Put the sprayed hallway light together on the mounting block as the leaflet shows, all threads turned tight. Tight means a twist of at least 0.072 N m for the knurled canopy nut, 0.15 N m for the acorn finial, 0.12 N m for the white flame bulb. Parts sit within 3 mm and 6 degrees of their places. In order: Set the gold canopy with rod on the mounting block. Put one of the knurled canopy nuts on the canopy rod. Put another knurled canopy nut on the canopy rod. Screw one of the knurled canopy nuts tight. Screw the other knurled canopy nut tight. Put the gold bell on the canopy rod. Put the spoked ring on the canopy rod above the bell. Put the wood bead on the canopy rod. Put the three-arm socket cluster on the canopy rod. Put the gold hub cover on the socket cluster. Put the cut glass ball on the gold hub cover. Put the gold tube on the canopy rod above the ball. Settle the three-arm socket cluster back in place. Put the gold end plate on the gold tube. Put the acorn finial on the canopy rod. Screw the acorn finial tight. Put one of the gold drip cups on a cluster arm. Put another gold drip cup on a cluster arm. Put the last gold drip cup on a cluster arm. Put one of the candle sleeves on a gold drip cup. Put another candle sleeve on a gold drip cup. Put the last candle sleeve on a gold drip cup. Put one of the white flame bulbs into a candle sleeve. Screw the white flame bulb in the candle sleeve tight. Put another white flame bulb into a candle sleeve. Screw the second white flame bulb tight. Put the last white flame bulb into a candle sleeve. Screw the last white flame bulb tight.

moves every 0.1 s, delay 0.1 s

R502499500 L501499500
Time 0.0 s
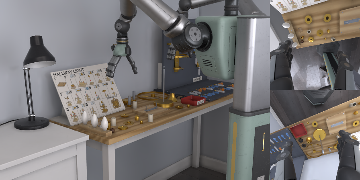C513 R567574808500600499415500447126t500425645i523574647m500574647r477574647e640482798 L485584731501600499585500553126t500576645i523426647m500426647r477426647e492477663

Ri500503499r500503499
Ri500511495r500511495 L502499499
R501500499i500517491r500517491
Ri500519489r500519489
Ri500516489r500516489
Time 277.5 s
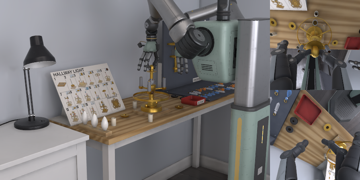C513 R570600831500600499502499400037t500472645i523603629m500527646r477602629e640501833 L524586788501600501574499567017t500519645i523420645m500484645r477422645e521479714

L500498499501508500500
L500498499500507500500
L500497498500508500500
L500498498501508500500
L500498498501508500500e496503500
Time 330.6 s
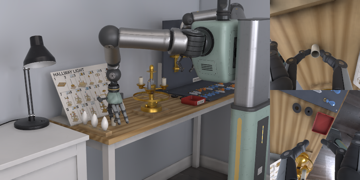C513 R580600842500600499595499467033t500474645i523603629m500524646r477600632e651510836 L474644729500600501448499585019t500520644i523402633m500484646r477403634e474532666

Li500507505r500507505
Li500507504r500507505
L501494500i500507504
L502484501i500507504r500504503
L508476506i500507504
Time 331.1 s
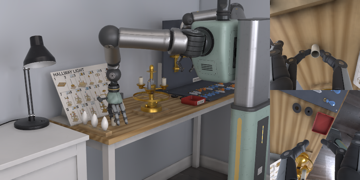C513 R580600842500600499595499467033t500474645i523603629m500524646r477600632e651510836 L474642729500600501448499585019t500520644i523412640m500484646r477411640e475531665

L517472513i500506503r500501500
L527467521i500506503r500499499
L534462528e504479526
L538460532500500499500e506477531
L540459532e509475534
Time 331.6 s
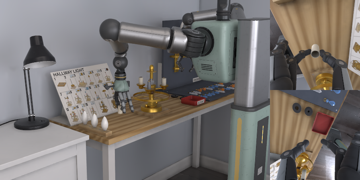C513 R580600842500600499595499467033t500474645i523603629m500524646r477600632e651511836 L486625740499600501448499585019t500520644i523421644m500484646r477416643e476521674

L539460531e511474534
L539459532e517467536
L539459531e520468536
L539459531e523468534
L535462529e525468530
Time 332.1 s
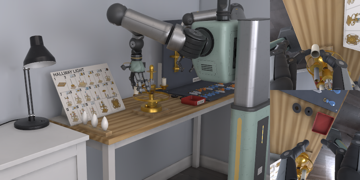C513 R580600842500600499595499467033t500474645i523603629m500524646r477600632e651511836 L505606755500600500448500585019t500520644i523421644m500484646r477416643e483508689

L531467525e523474525
L524476518e517485519
L516488511
L509496506
L504499503
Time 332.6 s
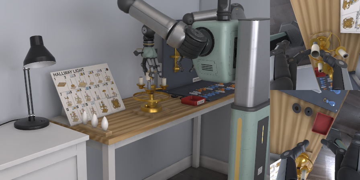C513 R581600842500600499595499467033t500474645i523603629m500524646r477600632e651511836 L520591768500600500448500585019t500520644i523421644m500484646r477416643e494496701

hold
L501499499
hold
hold
hold
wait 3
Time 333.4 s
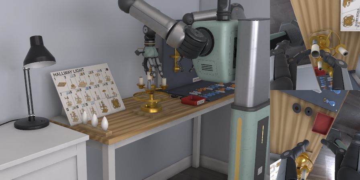C513 R581600842500600499595499467033t500474645i523603629m500524646r477600632e651511836 L521591769500600500448500585019t500520644i523421644m500484646r477416643e494496702

L500500497
hold
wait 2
L500504498
L500509497
L500510497
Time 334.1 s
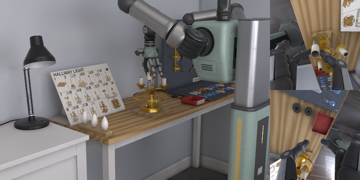C513 R581600842500600499595500467033t500474645i523603629m500524646r477600632e651511836 L521592768500600500448500585019t500520644i523421644m500484646r477416643e494497702

L499507498
L500504498
hold
hold
hold
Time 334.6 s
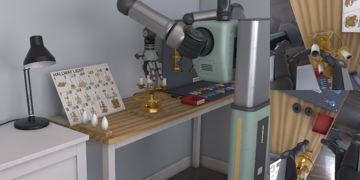C513 R581600842500600499595499467033t500474645i523603629m500524646r477600632e651511836 L521596768500600500448500585019t500520644i523421644m500484646r477416643e493499702

L500508498
L500517498
L499519499
L499515499
L500511498
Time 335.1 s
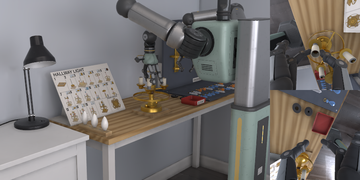C513 R581600842500600499595499467033t500474645i523603629m500524646r477600632e651511836 L520602768500600500448500585019t500520644i523421644m500484646r477416643e491503704

L500508498500500500500
hold
L500501498
hold
hold
Lt500493498i500501501m500510497r500497498
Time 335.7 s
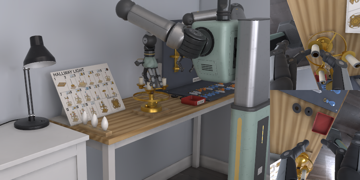C513 R581600842500600499595500467033t500474645i523603629m500524646r477600632e651511836 L521605768500600500448500585019t500520644i523421644m500484646r477416643e491504705

L499498498t500498499i500501500m500503499r500499499
Lt500501500i500500499m500499500r500499500
L500497498i500499500
L500489498t500501500i500499500m500499500r500498499
L499479498
L494475493500496500500t500503500i500496498m500496500r500496498
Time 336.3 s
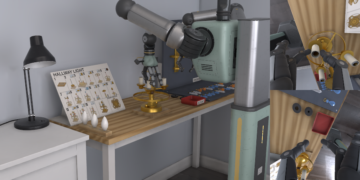C513 R580600842500600499595499467033t500474645i523603629m500524646r477600632e651511836 L520600768500600500448500585023t500522645i523421644m500482646r477415643e492502703

L487478486500491500500t500507500i500490494m500492500r500492495e497488480
L474492474501483500500t500508500i500486492m500490500r500494496e488497469
L463509465501476500500i500487492r500489492e481510462
L457519460501473501500i500489493r500493495e479517459
L456520458501472501500i500490493r500489491e482518458
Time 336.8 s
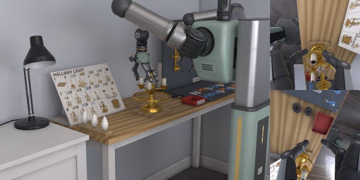C513 R580600842500600499595499467033t500474645i523603629m500524646r477600632e651511836 L505599754499600501422499562041t500530645i523405635m500472646r477406636e485503686

L457519458500471501500
L457519458500471501500i500497497r500496496
L456519458500471502500i500498498r500496496
L456519459500472502500i500497497e495517463
L456519459500472502500r500498498e497517464
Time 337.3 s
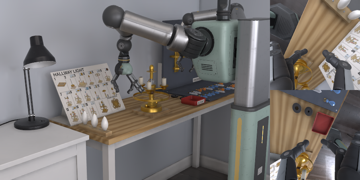C513 R581600842500600499595500467033t500474645i523603629m500524646r477600632e651511836 L481610732497600500401497513042t500531645i523400632m500471646r477402633e478513662

L457519459500471502500e499517468
L458519459499471501500e500516472
L459518461499473501500r500497498e501514476
L464515466499476502500
L470513472499480502500r500496497
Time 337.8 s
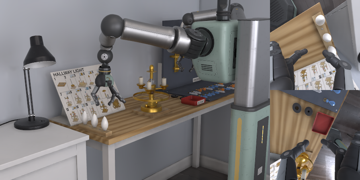C513 R580599841500600499595499467033t500474645i523603629m500524646r477600632e651511836 L458620711495600497407495463042t500531645i523400632m500471646r477402633e479522647

L479509479500486501500r500496496
L487505487500491501500
L493502493500495501500r500497497
L497501496
L499500498500499500500
